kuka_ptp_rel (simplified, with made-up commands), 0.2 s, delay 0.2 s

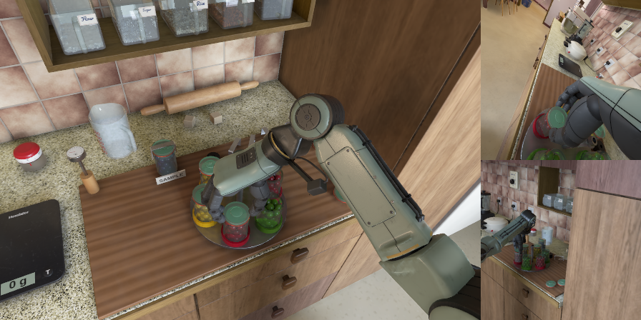R joints -3 1 112 31 -91 -54, 492 138 115, 1 -1 -100, 44 90 0, 47, tips 19 22 148, 31 88 150, 8 88 150, -13 52 67. Torso joints 844. Base. Camera 185 336 654, 58 -38 -73, -51 -86 4

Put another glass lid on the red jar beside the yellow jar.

PTP_REL {A1 0.01, A2 0.10, A3 0.27, A4 0.02, A5 -0.33, A6 0.19}
GRIP(49.0)
SET_thumb({thumb_x -0.1, thumb_y -4.1, thumb_z 0.0})
SET_index({index_x -0.1, index_y 3.1, index_z 0.2})
SET_middle({middle_x 0.0, middle_y 3.1, middle_z 0.0})
